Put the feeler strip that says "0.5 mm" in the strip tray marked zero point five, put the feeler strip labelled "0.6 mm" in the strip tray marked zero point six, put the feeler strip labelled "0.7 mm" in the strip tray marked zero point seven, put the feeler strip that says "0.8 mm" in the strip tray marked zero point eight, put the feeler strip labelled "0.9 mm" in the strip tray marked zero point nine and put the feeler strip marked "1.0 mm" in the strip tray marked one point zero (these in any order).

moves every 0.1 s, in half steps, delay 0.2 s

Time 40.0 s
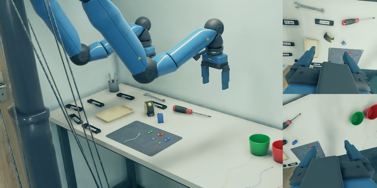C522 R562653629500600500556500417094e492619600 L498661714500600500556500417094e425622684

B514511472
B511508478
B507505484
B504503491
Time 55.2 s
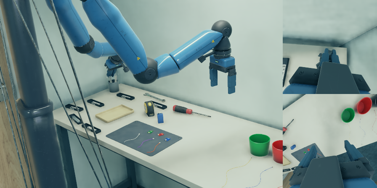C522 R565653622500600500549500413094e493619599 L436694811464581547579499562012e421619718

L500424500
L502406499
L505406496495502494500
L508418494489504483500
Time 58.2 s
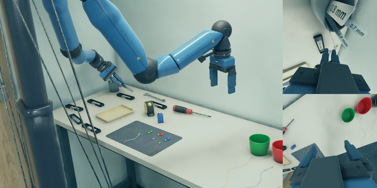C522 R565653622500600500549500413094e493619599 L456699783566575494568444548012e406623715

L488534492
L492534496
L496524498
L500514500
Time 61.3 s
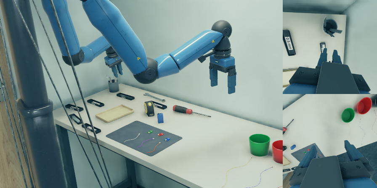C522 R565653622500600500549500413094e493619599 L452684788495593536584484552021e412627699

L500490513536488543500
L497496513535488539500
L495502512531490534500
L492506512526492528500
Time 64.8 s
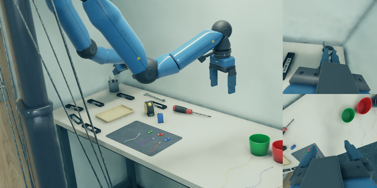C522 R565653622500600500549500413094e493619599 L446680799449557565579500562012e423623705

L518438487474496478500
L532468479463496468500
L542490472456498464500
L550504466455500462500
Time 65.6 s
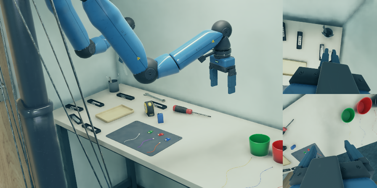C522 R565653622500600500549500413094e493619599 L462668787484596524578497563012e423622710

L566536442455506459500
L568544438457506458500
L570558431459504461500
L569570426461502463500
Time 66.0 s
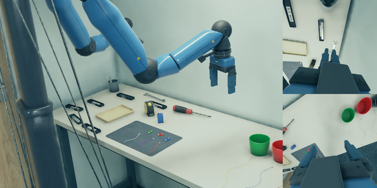C522 R565653622500600500549500413094e493619599 L476675775514599492579493561012e423621713

L564574430467502467500
L555572438474500472500
L544562447482498479500
L535550458487498482500
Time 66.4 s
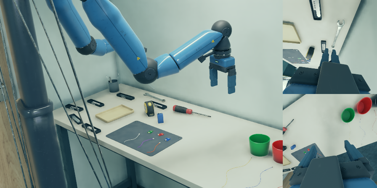C522 R565653622500600500549500413094e493619599 L490691760537588469578489562012e424620715

L524536469491498489500
L515524480495498494500
L507512489
L502506496499500498500
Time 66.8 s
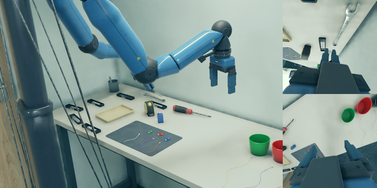C522 R565653622500600500549500413094e493619599 L496699753545581463576487563012e427618716

L502502499499500498500
hold
L499500498
hold
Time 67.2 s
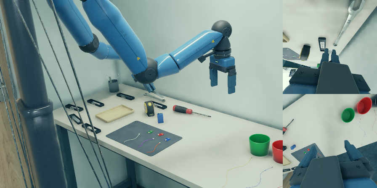C522 R565653622500600500549500413094e493619599 L496700753546581463576486564012e427618717

hold
hold
L498504486495498504500
L497510469489498509500
L496520461486496512500
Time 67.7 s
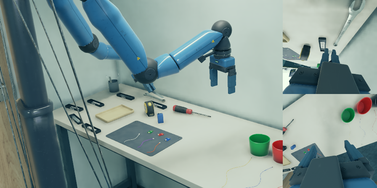C522 R565653622500600500549500413094e493619599 L496700752546581462576487564012e427618716

L498526463486496512500
L498530473491498508500
L498530486
L499522493
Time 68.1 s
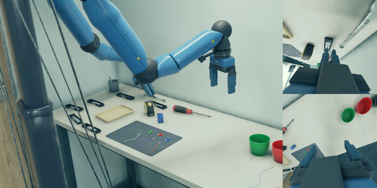C522 R565653622500600500549500413094e493619599 L496705744540580456575499566012e430617717

L500514497
hold
hold
hold
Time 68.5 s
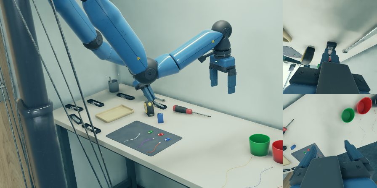C522 R565653622500600500549500413094e493619599 L496710743540580455575500567012e432615720

L499500498500500500514
L499500498500500500509
hold
hold
hold
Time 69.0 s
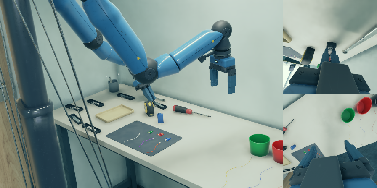C522 R565653622500600500549500413094e493619599 L496710743540580455575500566023e432615719

hold
hold
hold
L498486504
L494470508503500500500
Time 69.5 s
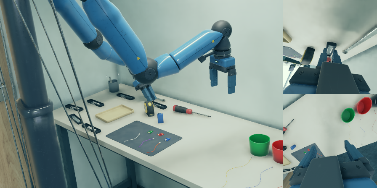C522 R565653622500600500549500413094e493619599 L496710743540580455575500566021e432615719

L482454515512510498500
L468442524521524498500
L451434538534532497500
L433434551546534498500
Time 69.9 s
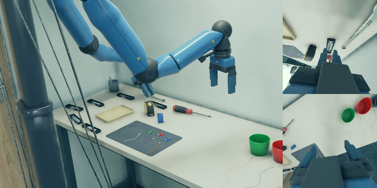C522 R565653622500600500549500413094e493619599 L492700747537584459580494560021e425621712

L417440562550534500500
L407450570554534502500
L403462574557534502500
L398472575558532504500
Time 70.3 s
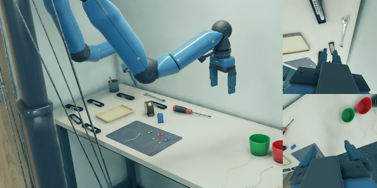C522 R565653622500600500549500413094e493619599 L475687759530594484592476532021e414626702

L398478575559530508500
L401484572559528511500
L406488571559528511500
L413492568557528512500
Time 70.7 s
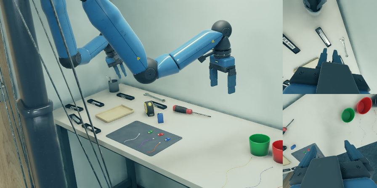C522 R565653622500600500549500413094e493619599 L451682777526594524597475495021e405629691

L428500558556526513500
L446506548550522513500
L464512538542520512500
L480514530534516513500
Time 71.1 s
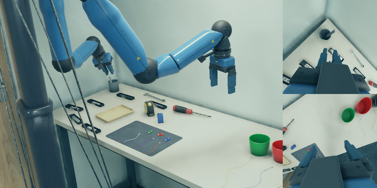C522 R565653622500600500549500413094e493619599 L438681788525583550595488472021e401629681

L492516522522510510500
L499518514509504505500
L499514508
L500506503502500499500
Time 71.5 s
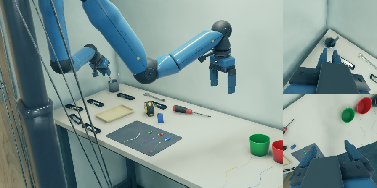C522 R565653622500600500549500413094e493619599 L435685793524575561593500463021e401629680

hold
L500500500
hold
L500500500
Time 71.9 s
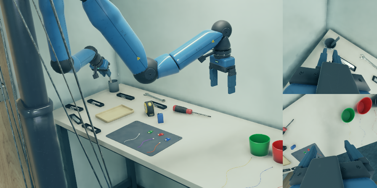C522 R565653622500600500549500413094e493619599 L435686793525574562593500463021e401629680

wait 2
L504516505
L507530512
L509534516
L507532515
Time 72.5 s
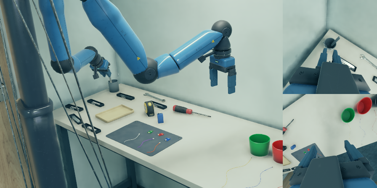C522 R565653622500600500549500413094e493619599 L436688794525575562593500463021e401629682

L506524510
L502516506
hold
L500500500
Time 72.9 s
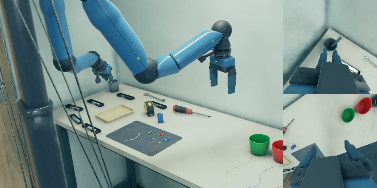C522 R565653622500600500549500413094e493619599 L437695797525575562593500463021e402629686

hold
L500500500500500500487
hold
hold
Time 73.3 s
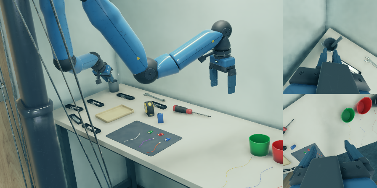C522 R565653622500600500549500413094e493619599 L437695797525574562593500463021e402629687

hold
hold
hold
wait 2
L500474500
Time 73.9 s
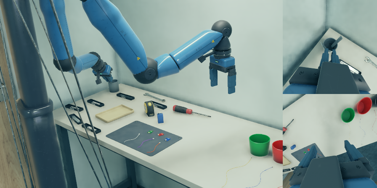C522 R565653622500600500549500413094e493619599 L437695797525574562593500463012e402629687

L500446500
L500420500
L502404499500500503500
L500400497500508516500
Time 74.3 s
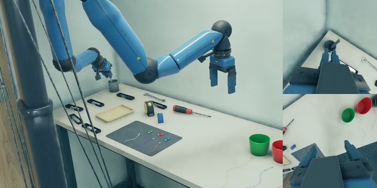C522 R565653622500600500549500413094e493619599 L437682797524575562593500463012e402629684

L498408494500520528500
L495434488498530544500
L493464482495536559500
L493486477494540565500
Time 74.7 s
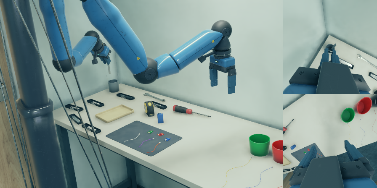C522 R565653622500600500549500413094e493619599 L437666795517579559585518451012e402629685

L494502474494540565500
L491512468492540565500
L490518464489540564500
L490524464489540564500
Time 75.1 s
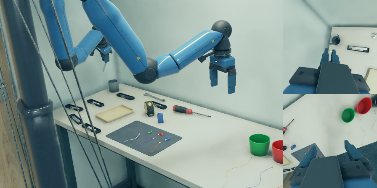C522 R565653622500600500549500413094e493619599 L435666789490585552543551426012e404629688

L490530464487540563500
L491536461487540563500
L492542460486540561500
L491550458483542561500
